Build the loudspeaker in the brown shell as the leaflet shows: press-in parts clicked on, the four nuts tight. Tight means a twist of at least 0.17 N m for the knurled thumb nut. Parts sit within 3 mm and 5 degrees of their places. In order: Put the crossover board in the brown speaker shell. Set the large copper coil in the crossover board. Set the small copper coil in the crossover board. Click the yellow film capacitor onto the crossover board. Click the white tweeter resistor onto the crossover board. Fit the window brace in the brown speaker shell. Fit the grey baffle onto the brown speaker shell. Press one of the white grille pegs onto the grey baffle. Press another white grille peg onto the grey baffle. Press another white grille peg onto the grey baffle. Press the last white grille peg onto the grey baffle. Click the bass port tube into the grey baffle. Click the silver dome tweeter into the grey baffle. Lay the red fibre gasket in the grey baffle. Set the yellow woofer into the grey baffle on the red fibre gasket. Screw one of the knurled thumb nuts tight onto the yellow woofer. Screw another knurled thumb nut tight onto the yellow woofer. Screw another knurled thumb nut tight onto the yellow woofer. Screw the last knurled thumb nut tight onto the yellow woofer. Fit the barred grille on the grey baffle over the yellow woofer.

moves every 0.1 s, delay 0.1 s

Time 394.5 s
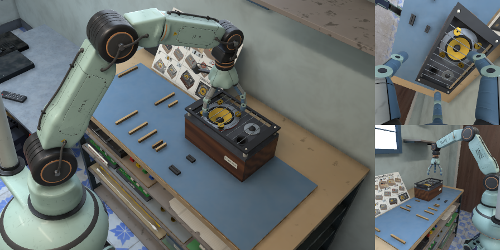C544 R529710494500600500574500568128t500428647i563536647m438536647e456625453

R498492498
hold
hold
hold
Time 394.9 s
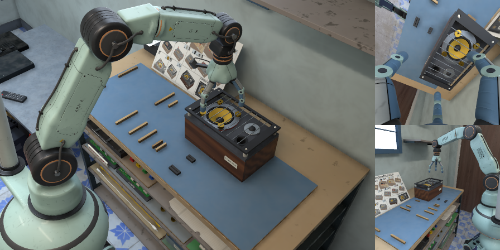C544 R527705492499600499574501568128t500428647i563536647m438536647e454623452

hold
hold
hold
hold
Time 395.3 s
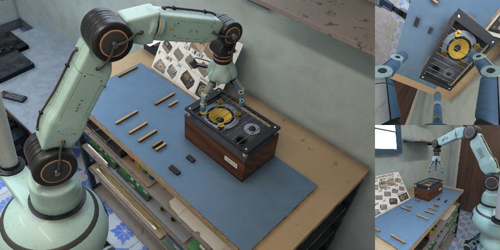C544 R527705492499600499574501568128t500428647i563536647m438536647e454623452

hold
hold
hold
hold
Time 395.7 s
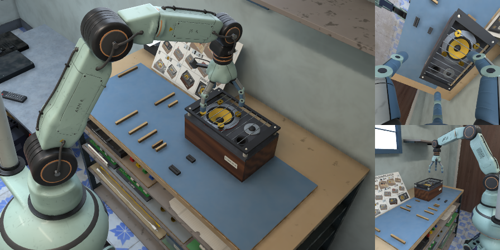C544 R527705492499600499574501568128t500428647i563536647m438536647e454623452

done
